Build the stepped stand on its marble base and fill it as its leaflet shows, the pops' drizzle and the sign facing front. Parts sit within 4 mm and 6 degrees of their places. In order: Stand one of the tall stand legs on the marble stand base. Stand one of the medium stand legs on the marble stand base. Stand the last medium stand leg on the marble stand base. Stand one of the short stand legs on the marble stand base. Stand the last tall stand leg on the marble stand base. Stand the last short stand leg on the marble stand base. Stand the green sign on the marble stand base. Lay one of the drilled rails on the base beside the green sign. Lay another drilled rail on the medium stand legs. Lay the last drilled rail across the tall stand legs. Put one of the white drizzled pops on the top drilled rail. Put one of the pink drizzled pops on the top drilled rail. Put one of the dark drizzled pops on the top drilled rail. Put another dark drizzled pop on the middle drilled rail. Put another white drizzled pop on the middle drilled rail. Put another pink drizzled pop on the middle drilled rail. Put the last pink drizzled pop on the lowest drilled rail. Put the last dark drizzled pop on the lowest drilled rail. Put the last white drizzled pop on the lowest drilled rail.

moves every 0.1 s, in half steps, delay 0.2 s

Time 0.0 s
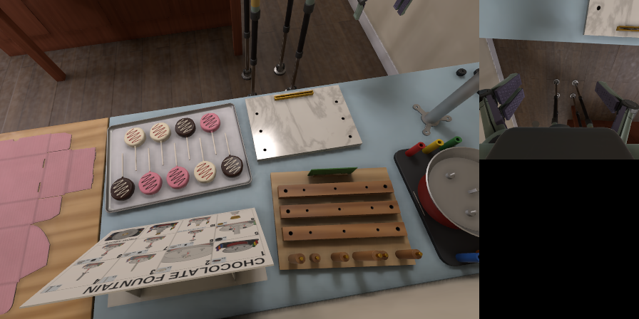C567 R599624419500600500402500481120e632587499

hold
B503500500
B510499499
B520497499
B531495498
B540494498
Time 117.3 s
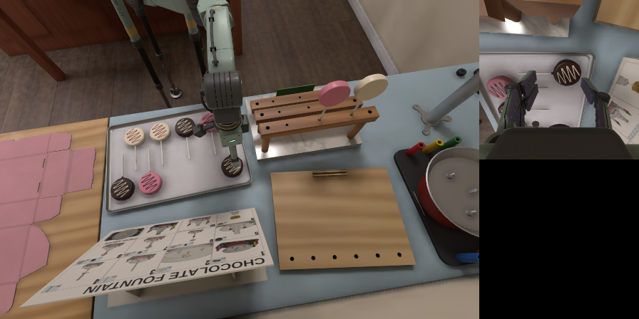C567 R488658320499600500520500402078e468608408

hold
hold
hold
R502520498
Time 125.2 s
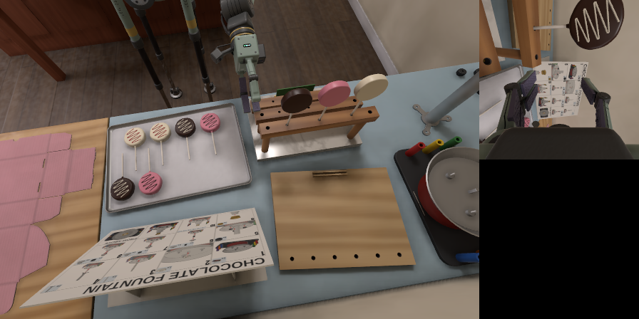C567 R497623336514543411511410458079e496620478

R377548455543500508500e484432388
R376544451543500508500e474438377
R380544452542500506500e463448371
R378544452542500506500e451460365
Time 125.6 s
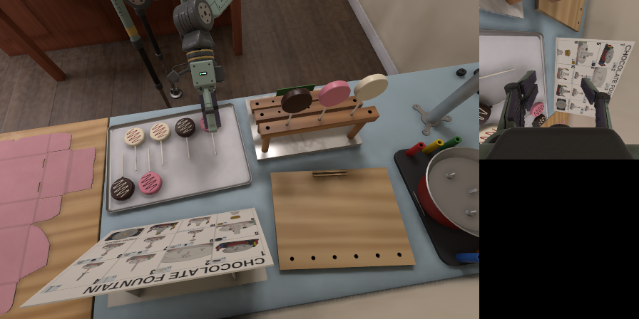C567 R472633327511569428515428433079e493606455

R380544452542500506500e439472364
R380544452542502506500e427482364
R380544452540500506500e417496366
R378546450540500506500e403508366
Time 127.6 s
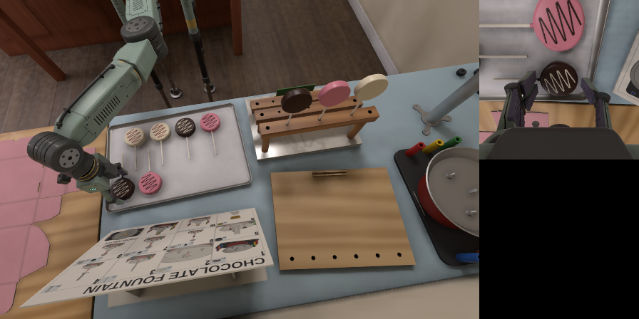C567 R403670299500600500520500402079e433614385

hold
R498500500500500500483
R498500500
R500500500
hold
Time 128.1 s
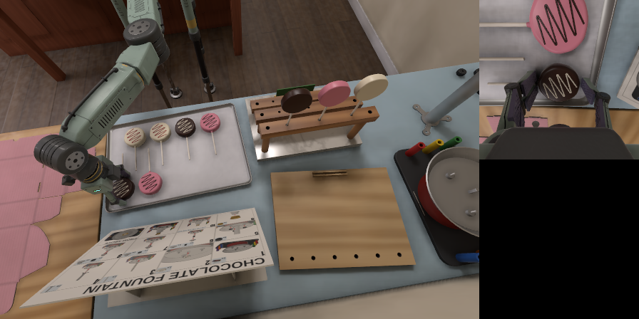C567 R403671299500600500520500402079e433615385

hold
hold
hold
hold
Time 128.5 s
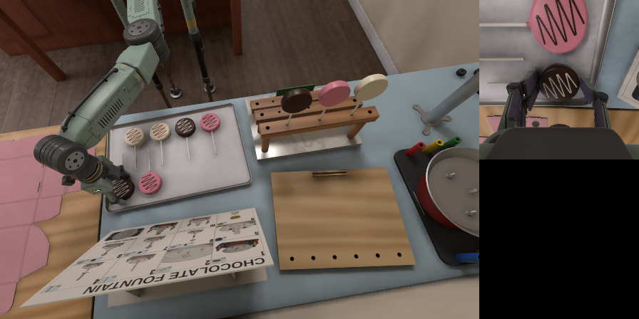C567 R404671299500600500520500402069e433615385

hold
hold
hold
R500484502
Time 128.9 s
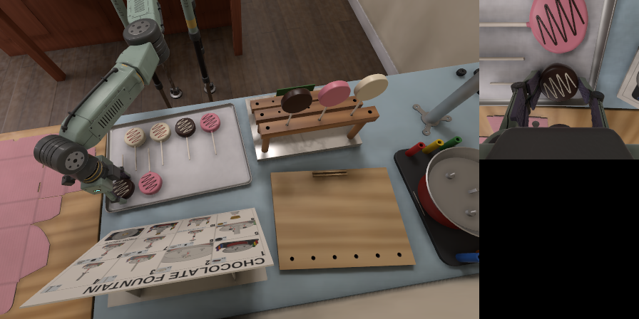C567 R404671299500600500520500402066e433615385

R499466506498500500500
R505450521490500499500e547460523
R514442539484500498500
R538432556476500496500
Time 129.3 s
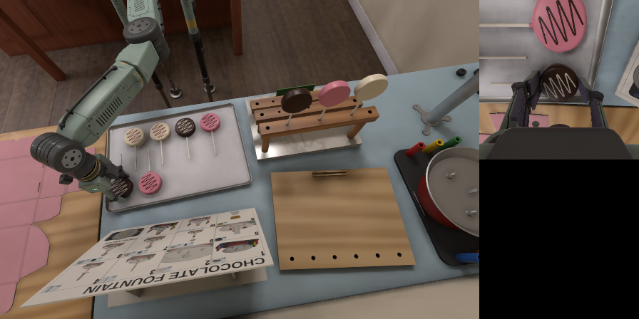C567 R403666300500600498520498402065e437611387

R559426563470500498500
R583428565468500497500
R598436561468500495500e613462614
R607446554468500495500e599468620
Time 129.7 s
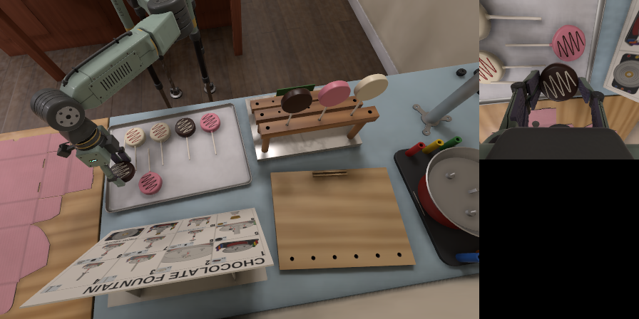C567 R410654310503598482520481404067e455602398

R612450551468500495500e589482622
R616454548468500495500e579496625
R619458546468500495500e570508628
R617462544470500496500e559522622
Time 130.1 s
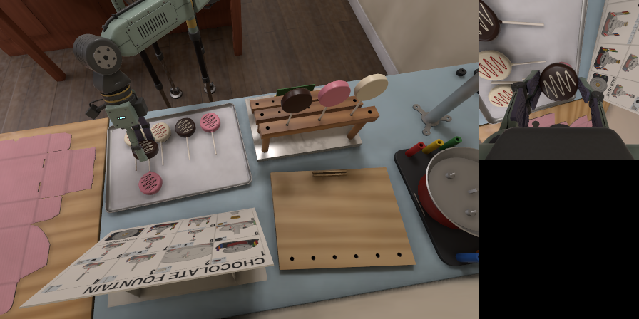C567 R435641323507589456518455412066e481596430

R621464542470500496500e549528620
R625466541470500496500e541538621
R626468539470500496500e532548614
R624470537472500496500e523552604
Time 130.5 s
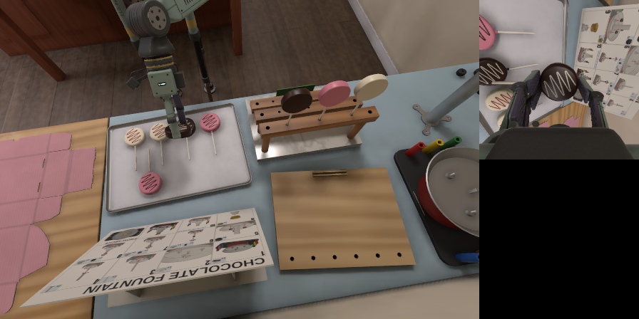C567 R460633332509577437516436425065e492602456

R624472535473500494500e514556593
R624472535471500494500e508558584
R624474535470500496500e503562573
R624472535470500496500e499564564
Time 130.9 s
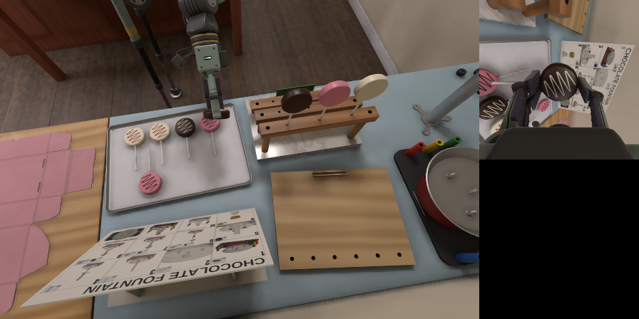C567 R487626340511562422513422439065e495614476

R624474535472500496500e499570550
R624474535472500496500e495570534
R628472535470498496500e494564523
R627480533470498496500e495564509
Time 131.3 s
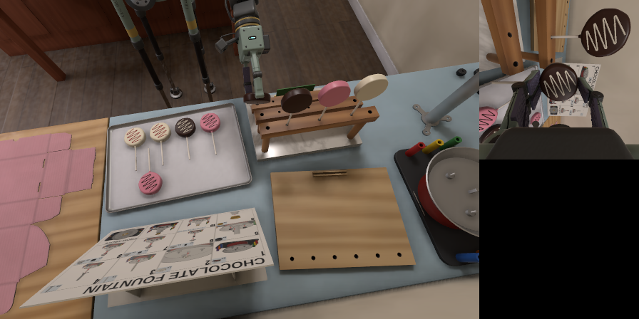C567 R509622347512547413511412454065e495624485

R627478531470498496500e495566495
R629474531471500494500e496560475
R627478529471498494500e496558459
R622484522471498494500e497544449
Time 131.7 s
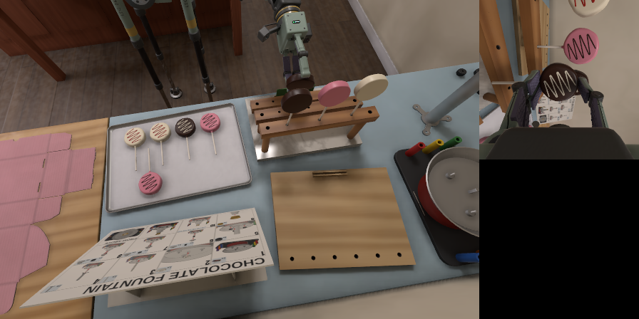C567 R539615354514525404508403476065e494640485

R609490514474498496500e501524441
R584496504480498497500
R550506493488498498500
R524510491
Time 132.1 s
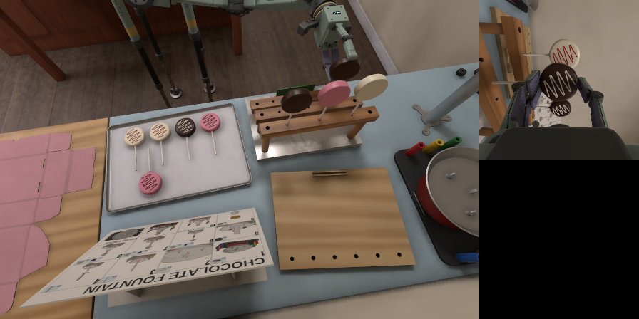C567 R564613359514505401505400496065e494647473

R507510495
R498506500
hold
hold
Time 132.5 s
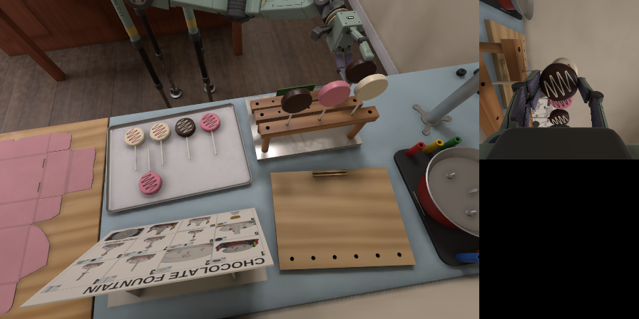C567 R569615358515501401505400499065e494648470

hold
R497500504500488498500
R495500507499478496500
R493498507499482496500
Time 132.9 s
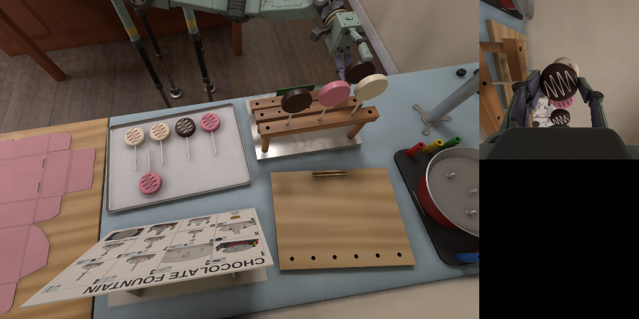C567 R569615358518502402504400499065e493649472

R496498501498494498500
hold
hold
R500504500500500502500
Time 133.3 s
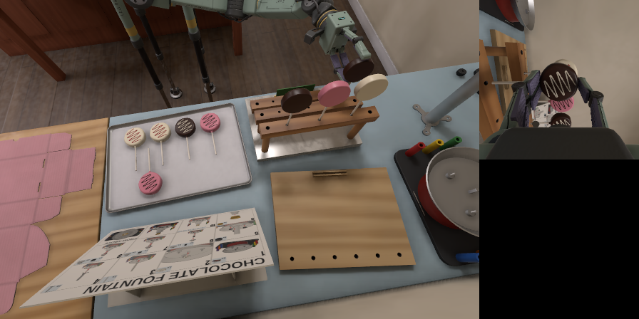C567 R568615359526500403502400500065e493651476

R498510500
R498514500
R500514500
R500514500
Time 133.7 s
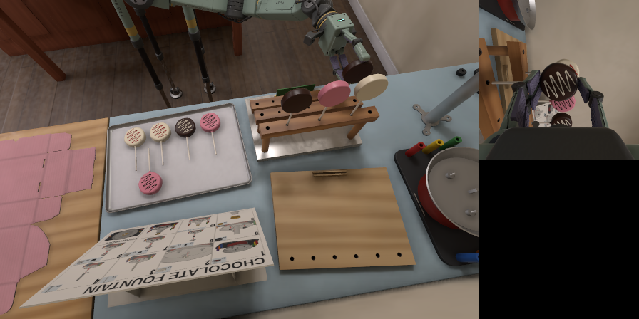C567 R567617359526500403503400500065e492652476

R500512500
R500508500
hold
hold
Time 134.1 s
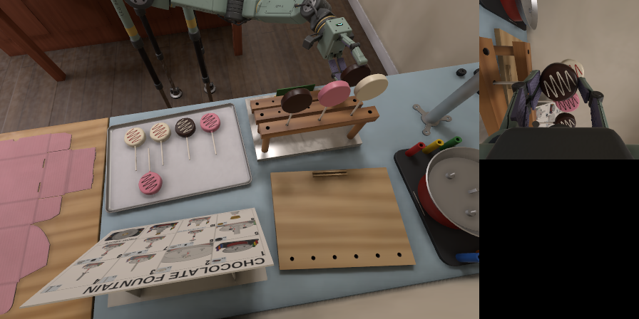C567 R568619359526500403503400500065e492653476

hold
R500506500e501496506
R498514500e499504506
R498516500
R498512500
R500506500
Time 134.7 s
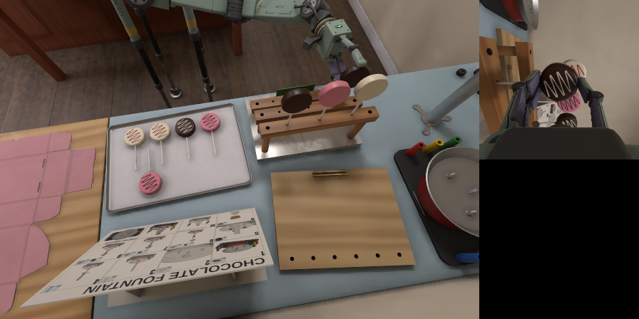C567 R567621359526500403503400500065e492655477

hold
hold
hold
R500500500500500500519
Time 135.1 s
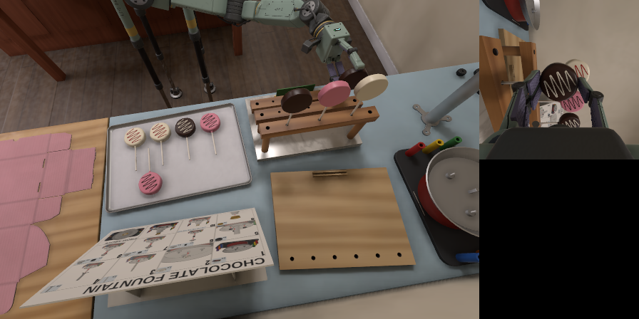C567 R567622359526500403503400500065e491655477

hold
hold
hold
hold
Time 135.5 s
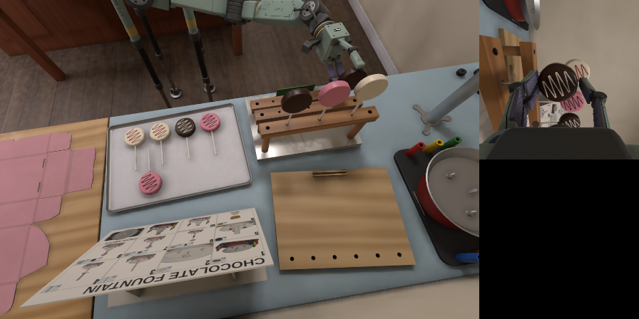C567 R567622359526500403503400500080e491655477

hold
hold
hold
hold
R499500506
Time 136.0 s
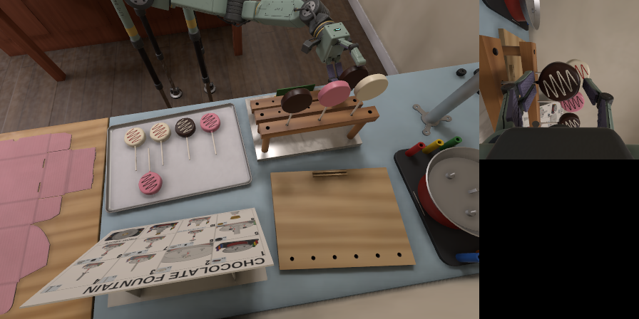C567 R567622359526500403503400500084e491655477

R498500516
R498500528
R495500534502500498500
R486502528509500491500
R469506516517502480494
